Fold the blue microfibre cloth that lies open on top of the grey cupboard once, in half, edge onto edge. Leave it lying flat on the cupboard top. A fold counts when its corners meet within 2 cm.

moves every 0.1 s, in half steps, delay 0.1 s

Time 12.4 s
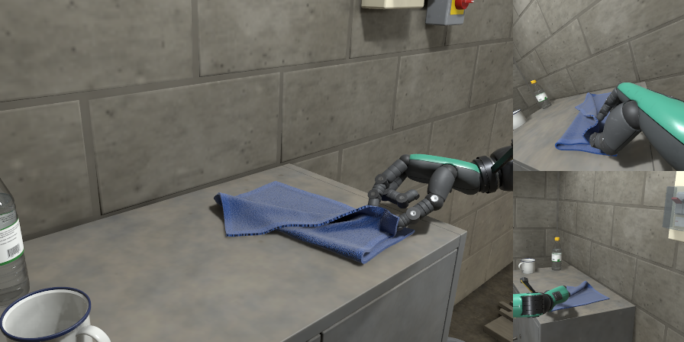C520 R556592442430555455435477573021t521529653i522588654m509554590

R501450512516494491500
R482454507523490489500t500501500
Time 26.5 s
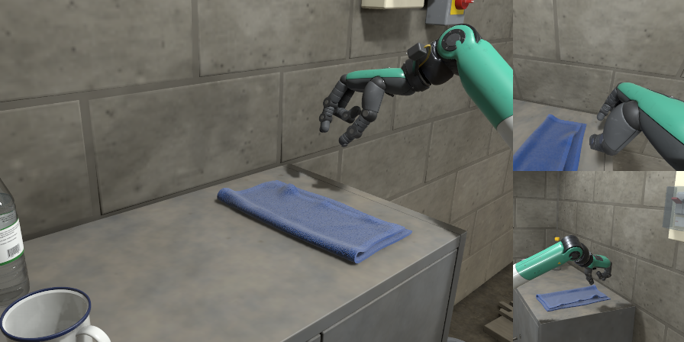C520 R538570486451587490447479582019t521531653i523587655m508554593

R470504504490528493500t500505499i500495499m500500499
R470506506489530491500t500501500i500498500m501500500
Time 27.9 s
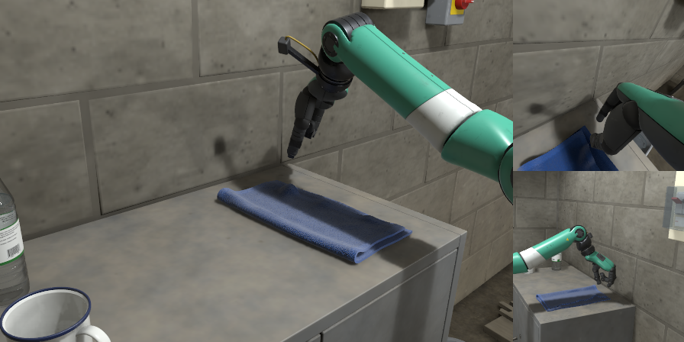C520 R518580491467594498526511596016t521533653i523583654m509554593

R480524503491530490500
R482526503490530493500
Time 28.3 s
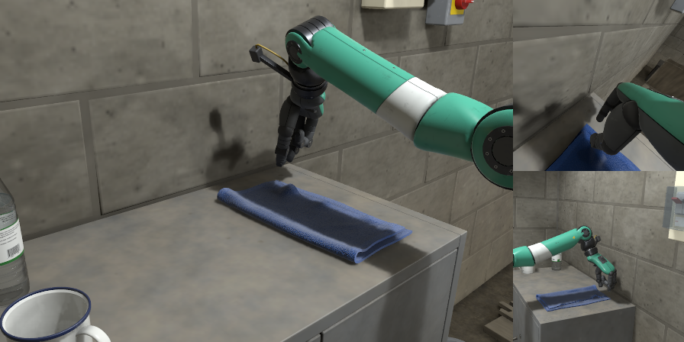C520 R514586492473596498547516587016t521533653i523583654m509554593

R490542503498508496500
R494536500
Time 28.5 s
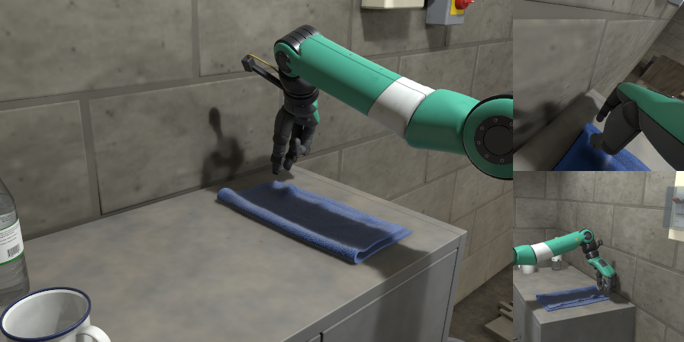C520 R512591492475597497552516584016t521533653i523583654m509554593

R498522500
hold
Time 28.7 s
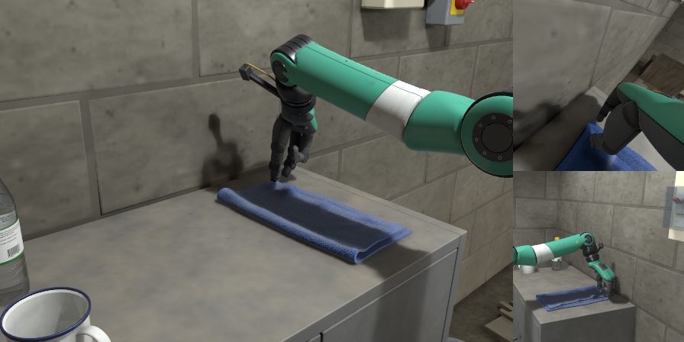C520 R512594492475597497552516584016t521533653i523583654m509554593

hold
hold
R500506500500502500500
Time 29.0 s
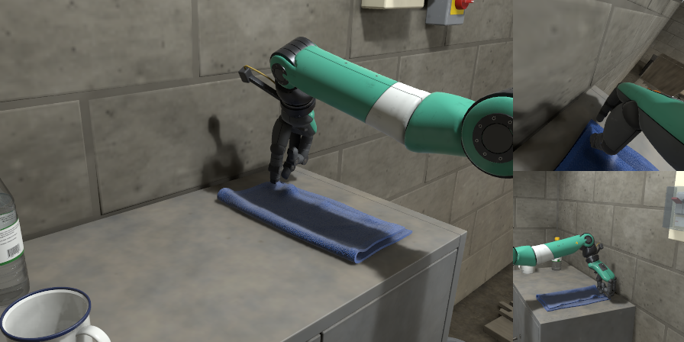C520 R512595492475597497552516584016t521533653i523583654m509554593

R500512500502502500500
R500512500
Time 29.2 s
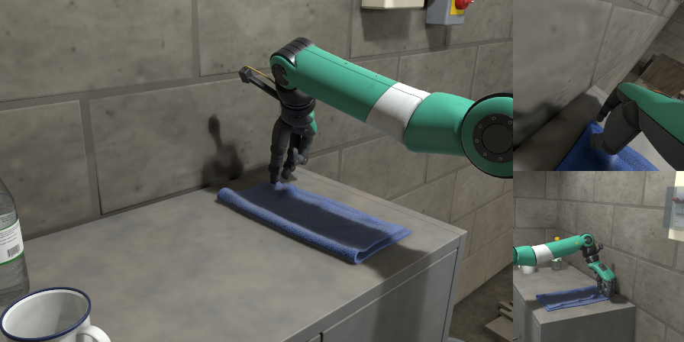C520 R512595492475597498553516583016t521533653i523583654m509554593

R500512498
hold
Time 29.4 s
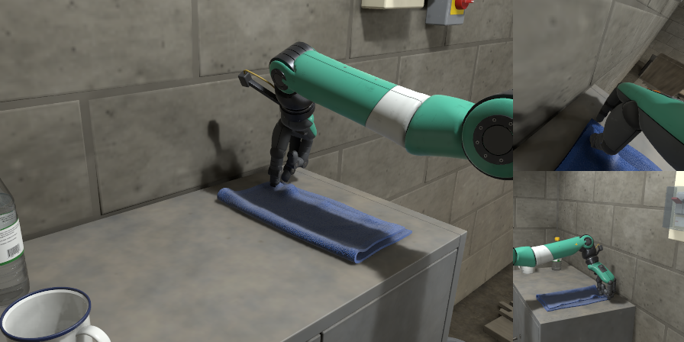C520 R512597492475597498553515583016t521533653i523583654m509554593

hold
R500502502500502500500t500503500i500499500
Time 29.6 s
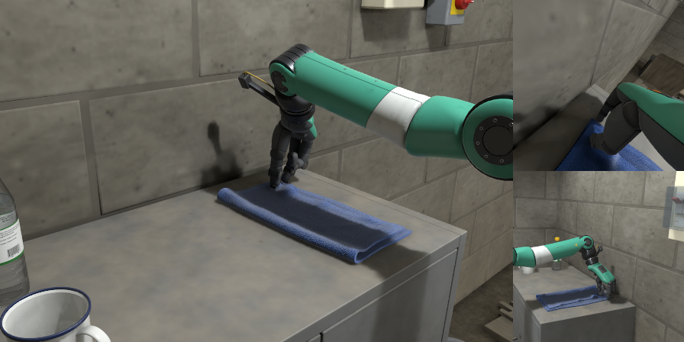C520 R512597492475597499553515583015t521533653i523583654m509554593

R500502504t500505500i500497500
R502500506496500500500
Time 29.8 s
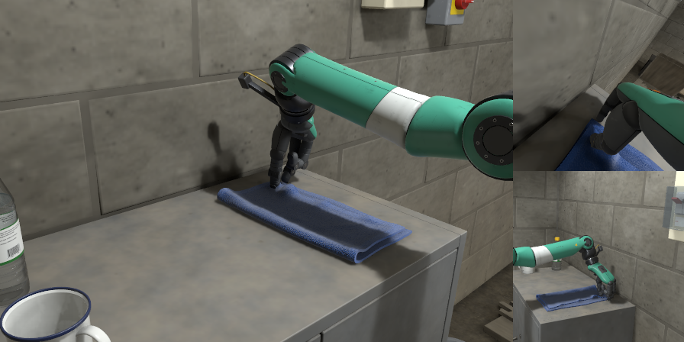C520 R512597492475597499554515583015t521533653i523582654m509554593

R502500506496500502500t500504500i500497500
R502502506496502504500t500504500i500497500
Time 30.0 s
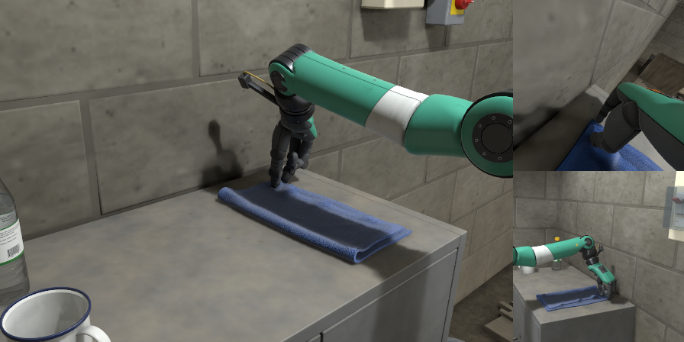C520 R512597493475597498554516583011t521536653i523580654m509554593

R502500504496502502500
R502500502t500503499i500498499
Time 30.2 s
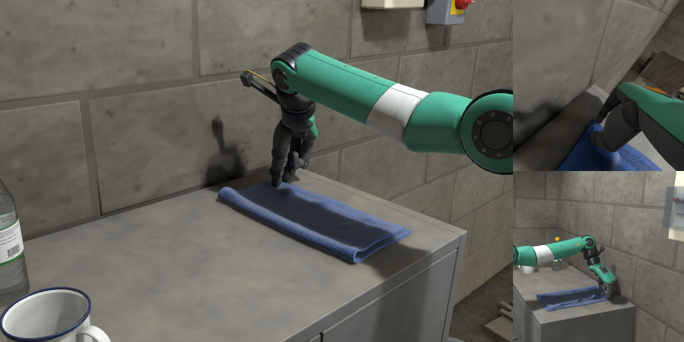C520 R512597493473596497554518582008t521538653i523579654m509554593

Rt501510497i501491497m500500497
Ri501492498m500499496
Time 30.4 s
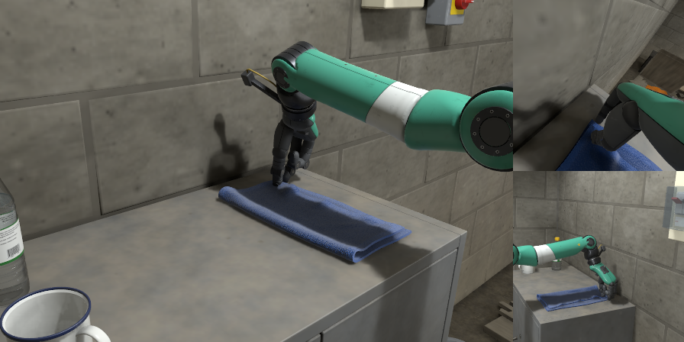C520 R513597494473596496554518582006t521539653i524577654m509554593

Rt501507498
Rm500500496
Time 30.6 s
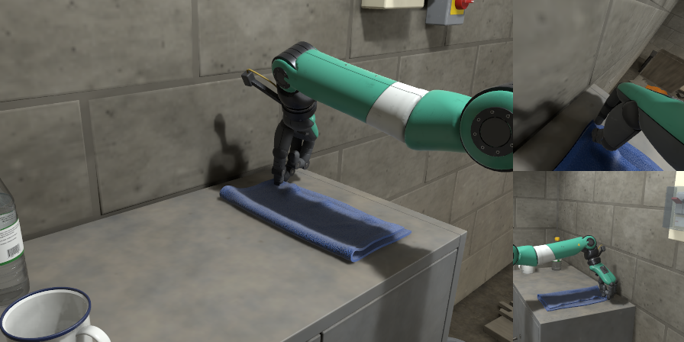C520 R513597493473596496554519582000t522546651i525571652m509554590

Rm500500496
Rt500501500m500500497
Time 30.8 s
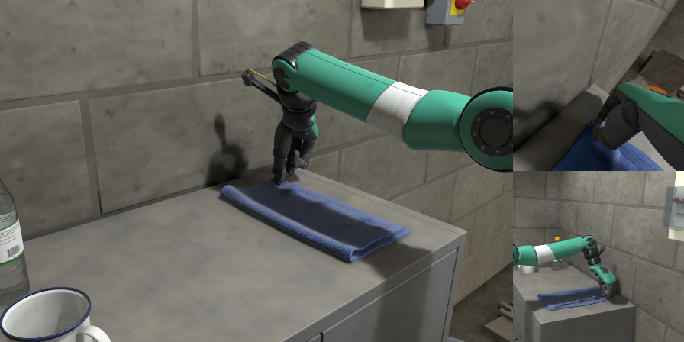C520 R513597494473596496554519582000t522547651i525570652m509553588

R500498502t500495501i499505501m500499500
R502494506t500484502i498515502m500500503
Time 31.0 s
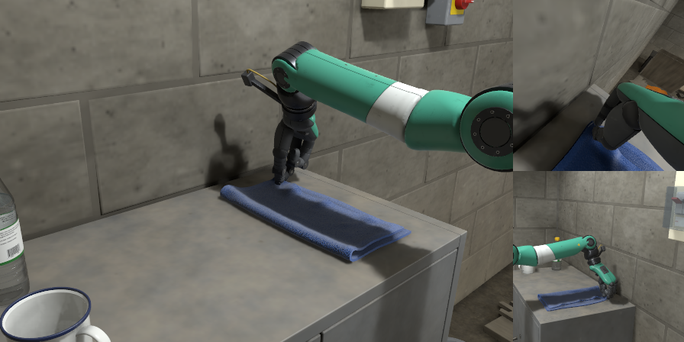C520 R513597494473596496554518582000t522547651i525570652m509554586

R504490506t499477502i497522502m500499504
R504484504m500500503
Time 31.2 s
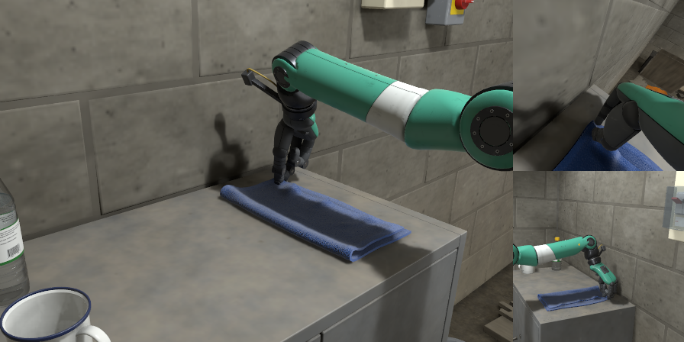C520 R513597494473596496554518582002t522542652i524575653m509553587

R502472500m500500503
R502458494t500495500
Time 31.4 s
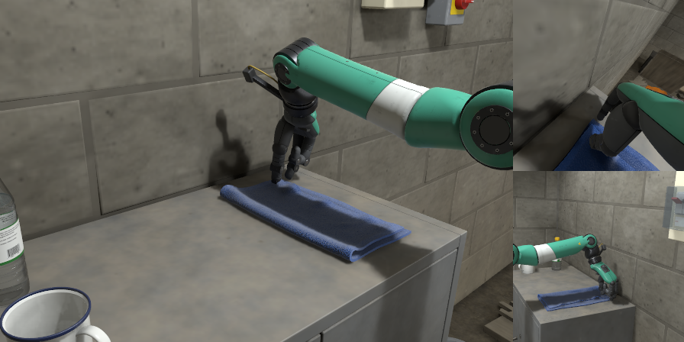C520 R513595494473596496554518582024t521527653i522590655m509553589

R499442476i500501500m500501503
R496432458
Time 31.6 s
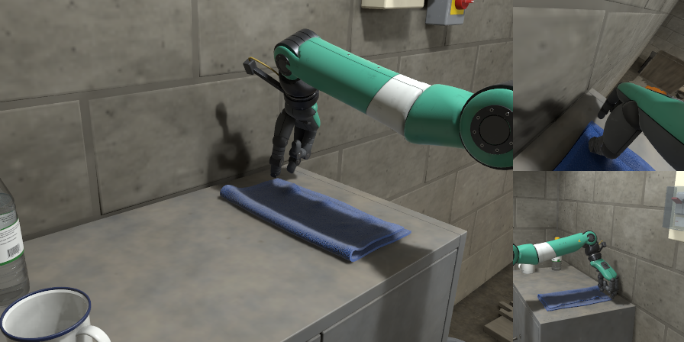C520 R513590494473596496554518582029t521524653i522593655m509553591

R493432438498500500500
R492438422
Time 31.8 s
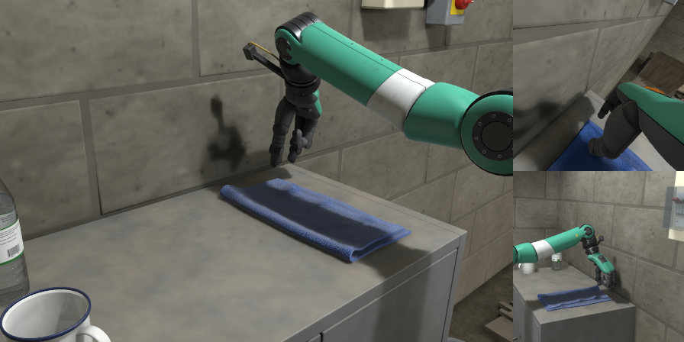C520 R513583490473596497554518582030t521523653i522593655m509554592

R491444412
R489450408
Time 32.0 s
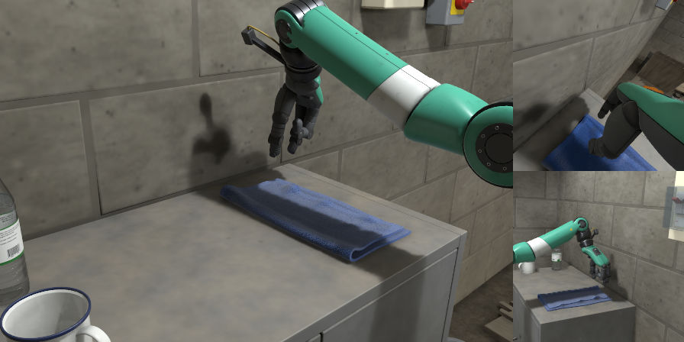C520 R512576481472596496554519582031t521522653i522593655m509554593

R489456408
R489462408
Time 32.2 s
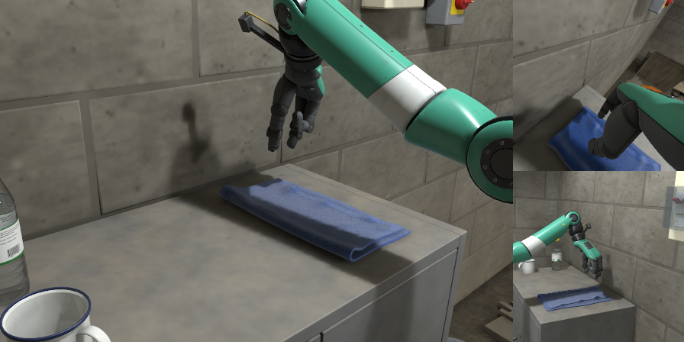C520 R511570471472596497554519582031t521522653i522593655m509554593

R492470420
R493478438
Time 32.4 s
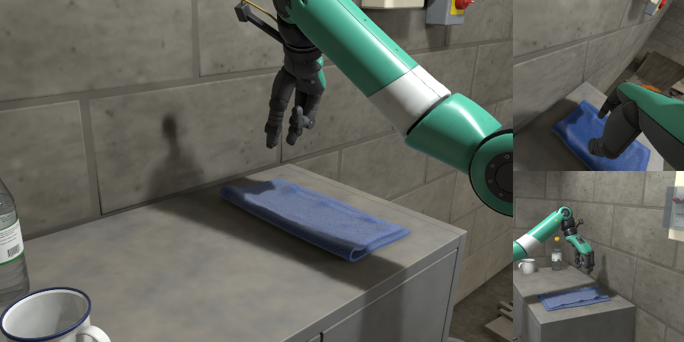C520 R510565461472596497554519582031t521522653i522593655m509554593

R494488466
R497498488
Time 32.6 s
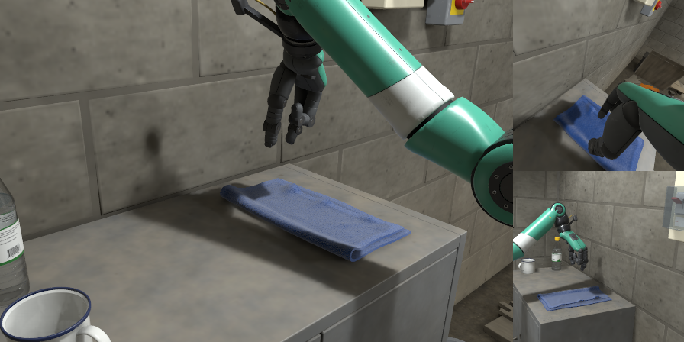C520 R509563454472596496554519582031t521522653i522593655m509554593

hold
R500500500
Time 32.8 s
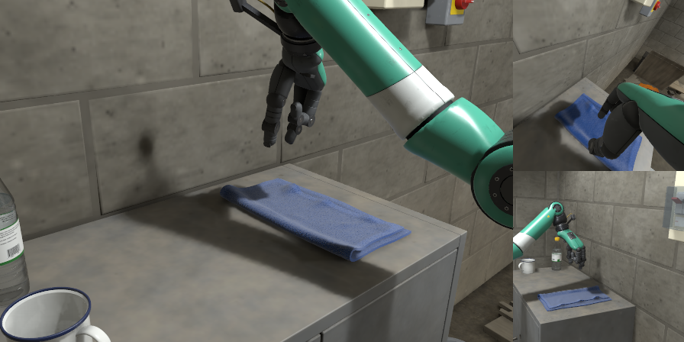C520 R509562453473596496554519582031t521522653i522593655m509554593

hold
hold
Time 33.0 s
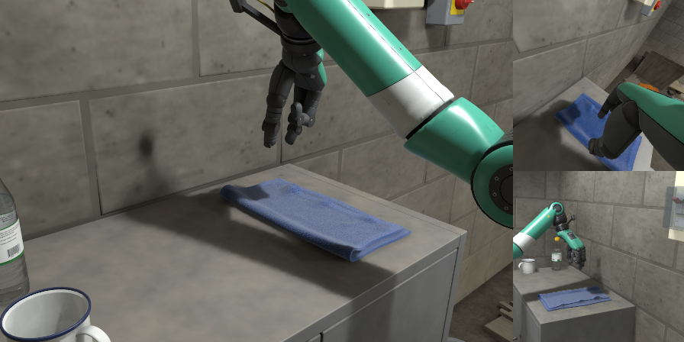C520 R509562452473596496554519582031t521522653i522593655m509554593

hold
hold
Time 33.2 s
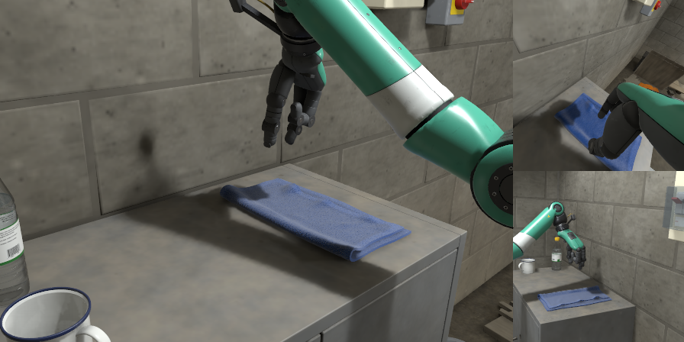C520 R509562453473596496554519582031t521522653i522593655m509554593

hold
hold
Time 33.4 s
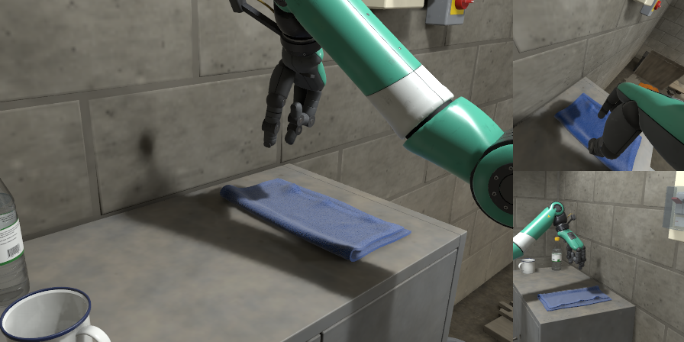C520 R509562453473596495554519582031t521522653i522593655m509554593

hold
hold
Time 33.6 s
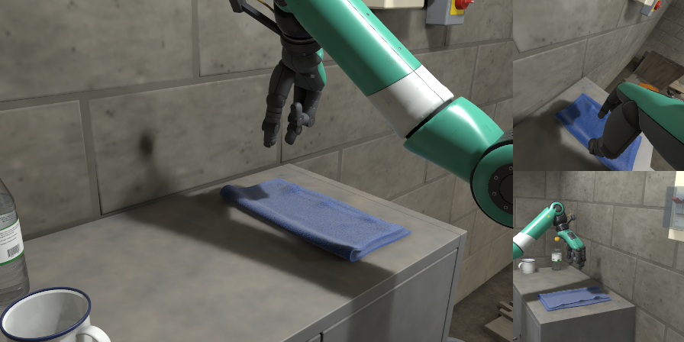C520 R509562453473596495554519582031t521522653i522593655m509554593

hold
hold
